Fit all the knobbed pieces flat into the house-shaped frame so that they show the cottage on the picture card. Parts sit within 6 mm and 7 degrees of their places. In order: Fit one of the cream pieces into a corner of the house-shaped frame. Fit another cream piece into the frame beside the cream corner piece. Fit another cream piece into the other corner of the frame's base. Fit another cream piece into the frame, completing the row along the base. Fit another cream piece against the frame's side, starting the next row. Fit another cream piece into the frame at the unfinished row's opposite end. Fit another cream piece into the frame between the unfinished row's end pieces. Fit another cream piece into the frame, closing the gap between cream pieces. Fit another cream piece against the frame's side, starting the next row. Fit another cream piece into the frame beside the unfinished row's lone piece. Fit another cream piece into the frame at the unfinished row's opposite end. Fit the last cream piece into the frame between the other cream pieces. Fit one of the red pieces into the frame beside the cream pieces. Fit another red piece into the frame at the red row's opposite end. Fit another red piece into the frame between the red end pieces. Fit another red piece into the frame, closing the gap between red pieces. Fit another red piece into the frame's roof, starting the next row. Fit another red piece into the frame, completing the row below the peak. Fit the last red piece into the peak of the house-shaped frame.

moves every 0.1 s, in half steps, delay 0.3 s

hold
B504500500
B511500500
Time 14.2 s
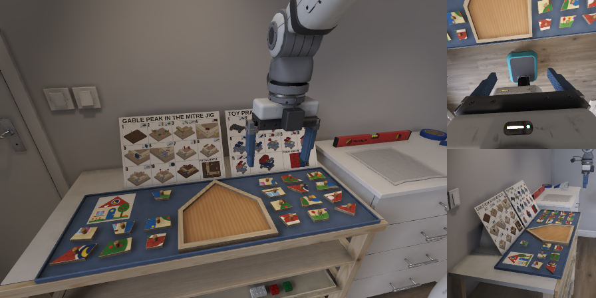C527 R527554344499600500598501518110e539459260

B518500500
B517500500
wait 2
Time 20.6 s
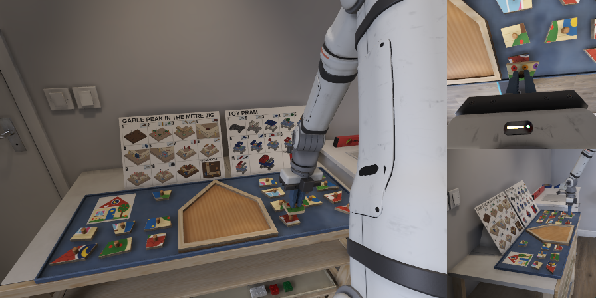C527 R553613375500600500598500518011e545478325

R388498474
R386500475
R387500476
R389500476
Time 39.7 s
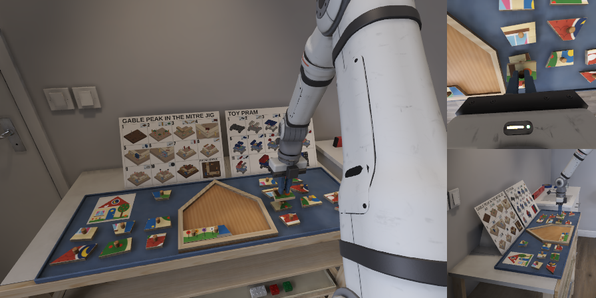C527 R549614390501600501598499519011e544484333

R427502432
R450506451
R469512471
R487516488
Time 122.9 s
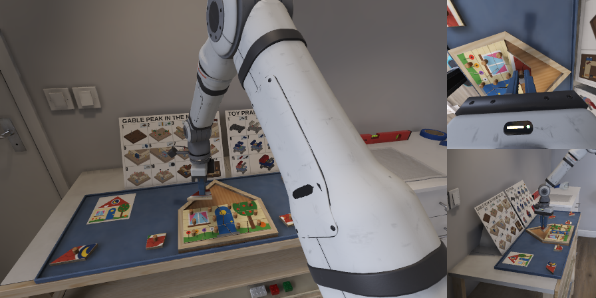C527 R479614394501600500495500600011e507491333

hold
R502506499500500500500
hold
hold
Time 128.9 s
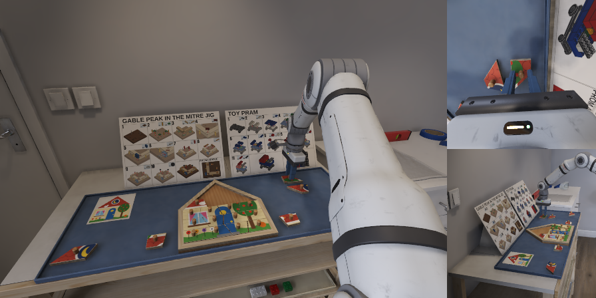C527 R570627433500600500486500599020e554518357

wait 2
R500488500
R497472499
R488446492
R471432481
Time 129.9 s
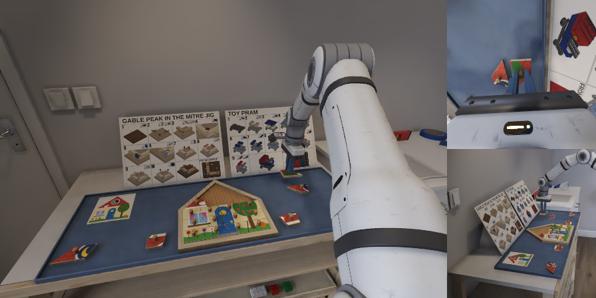C527 R566616431500600501485499599011e552512354

R397498438500496500500
R398498440500494500500
R400500439
R403500440499496503500
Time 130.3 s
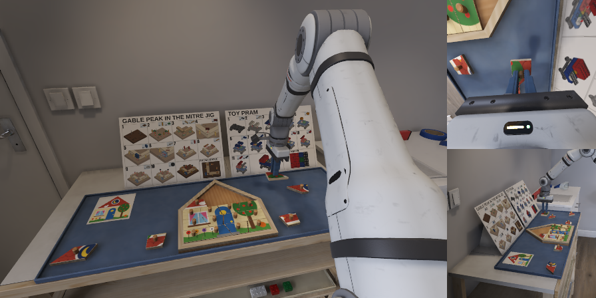C527 R547614420500600500483500598011e543500347

R406500443499496503500
R417502449500496500500
R440508464500496500500
R466512479
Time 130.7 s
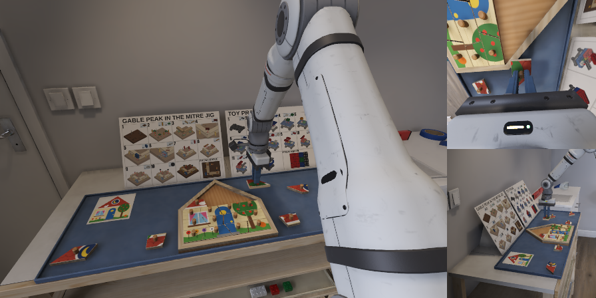C527 R526614408500600500480500598011e532492341

R487516490
R497516497
R498510501
R501504502
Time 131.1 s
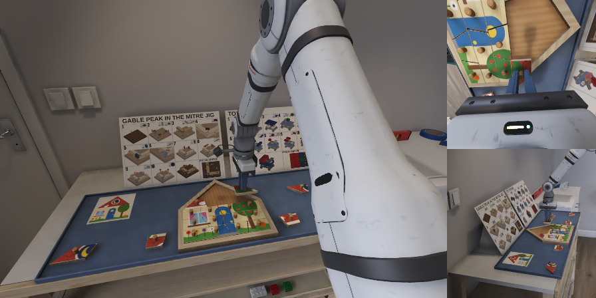C527 R516615401500600500477500597011e525490338

hold
hold
R500500500
hold
hold
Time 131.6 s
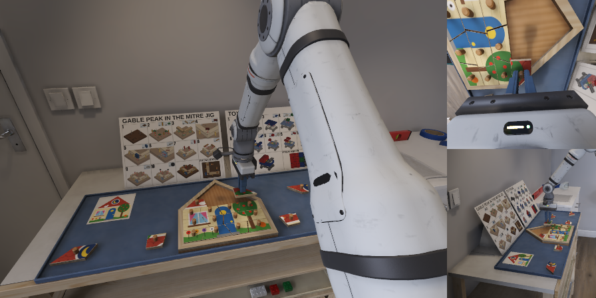C527 R516618401500600500478500597011e525491339

R500512500
R500524500
R500530500
R500526500
R502518499
R504514499
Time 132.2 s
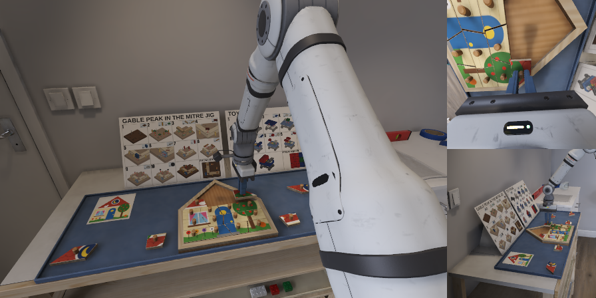C527 R516621401500600500478500597011e525492340

R504510499
R502510499
hold
hold
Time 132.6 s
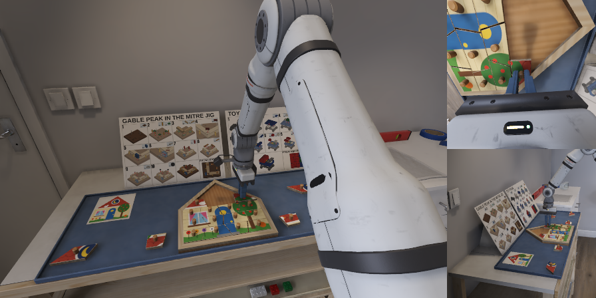C527 R516624401500600500478500597011e524495342

R500502500500500500514
R500502500500500500510
hold
hold
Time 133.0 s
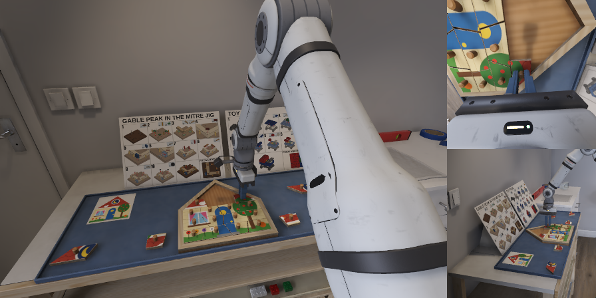C527 R516625401500600500478500597011e524495343

R500496500500500500509
R500486500
R495474498
R473464481
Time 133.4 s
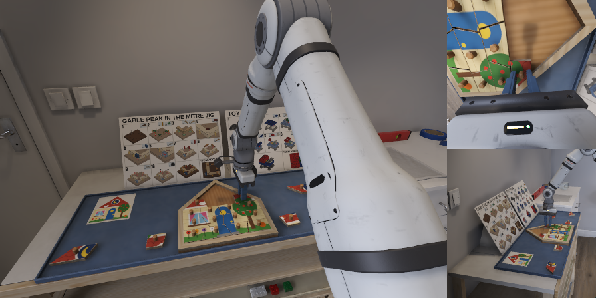C527 R516625401500600500478500597021e524496343

R446466463
R421476448
R406490439
R400498433
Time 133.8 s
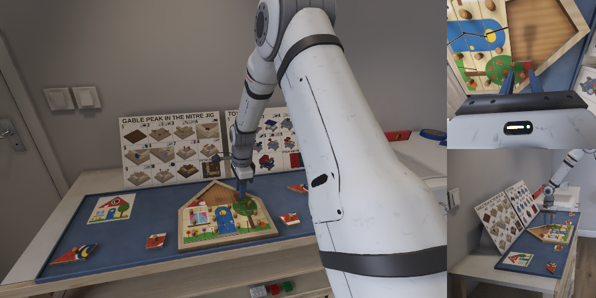C527 R513620399500600500478500597030e524493341

R398500433
R398500433
R400500433
R400500433
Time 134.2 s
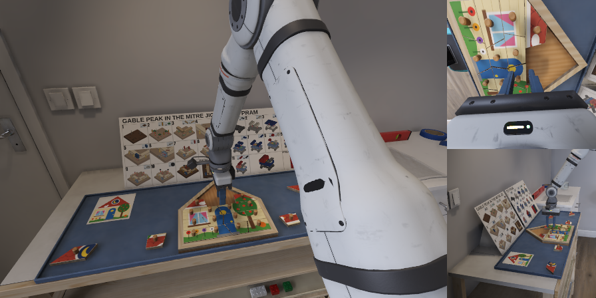C527 R494618387501600500478500597030e514488333

R400500434
R398500435
R398500435
R406502437
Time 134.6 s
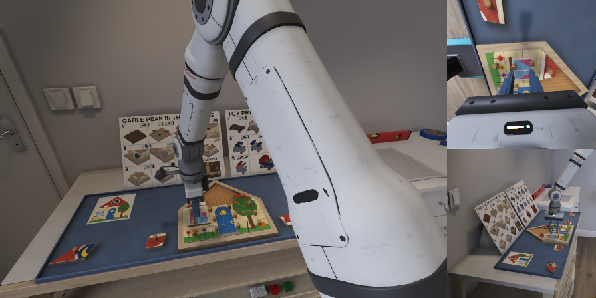C527 R474618374501600500478500597030e503486326

R417506445
R443512460
R468514479
R486510493
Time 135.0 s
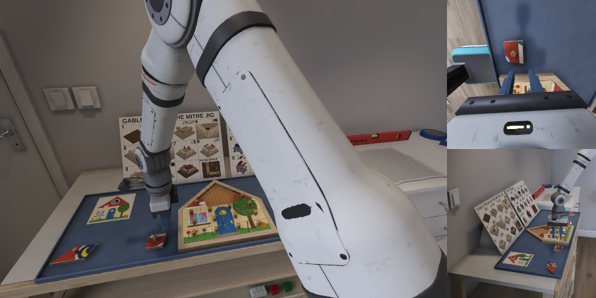C527 R454619361501600500478500597030e492487319

R495504498
hold
hold
R500500500
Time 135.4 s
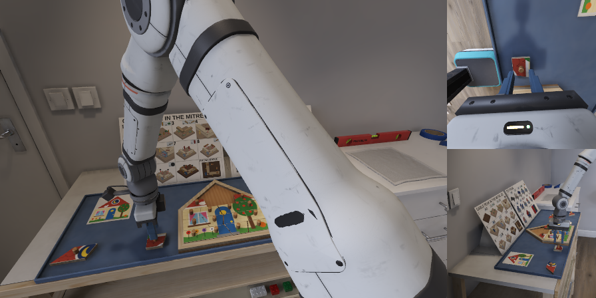C527 R448621357501600500478500597030e487489317

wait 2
R500510500
R500522500
R500530500
R502528499500500500470
R502518499
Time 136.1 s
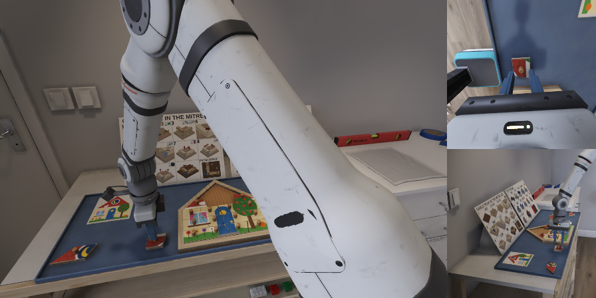C527 R448622357500600500478500597030e486489317

R500510500
hold
R500500500
hold
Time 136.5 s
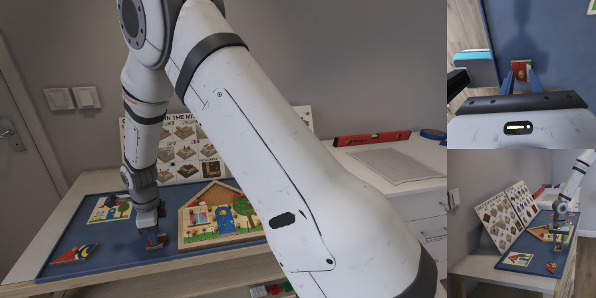C527 R448627357500600500478500597030e484493319

hold
hold
hold
hold
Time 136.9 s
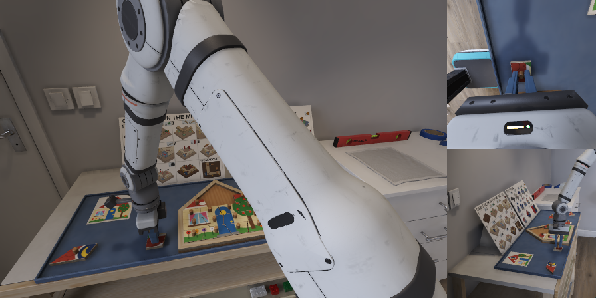C527 R448627357500600500478500597012e484493320

R500486500
R503470501500502500500
R513446510501508502500
R528432521500522500500
R547442537500554500500
R559466545500586500500
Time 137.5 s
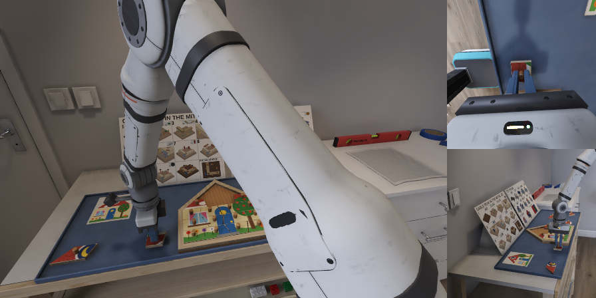C527 R448625358500600500478500598011e485491318

R563488550500604500500
R563496550500608500500
R563498548500610500500
R563500548500610500500
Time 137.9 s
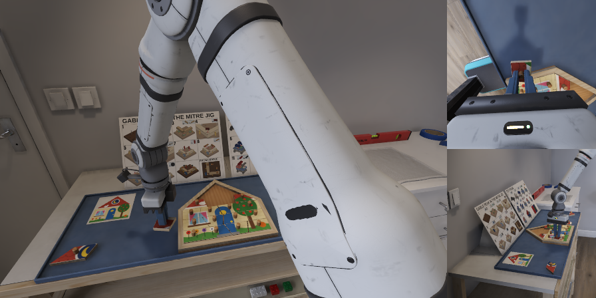C527 R456614364500600500512500599011e494485318

R563500548500608500500
R563500548502608499500
R564500547502608499500
R564500547500610500500
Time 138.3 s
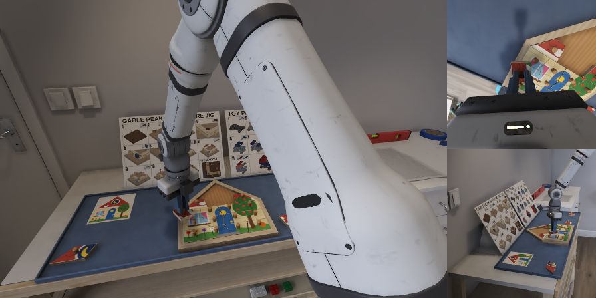C527 R469614373500600500577501564011e501485323

R563500548500610500500
R563498550500608500500
R563498548502608499500
R563500548502608499500
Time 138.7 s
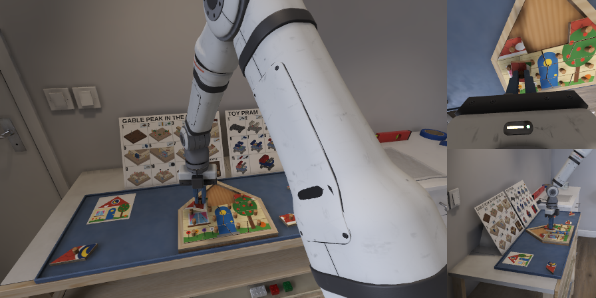C527 R483614384500600500599500484011e509486329

R559504545502602499500
R552506539500590500500
R537508528500568500500
R521510515500544500500
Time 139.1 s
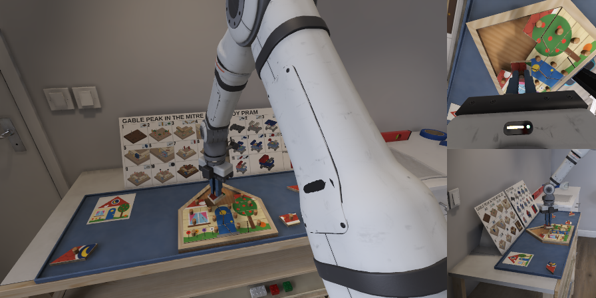C527 R494614393500600500569500427011e514487333

R507514506502520499500
R503514501
R499510498500500500500
R500506500
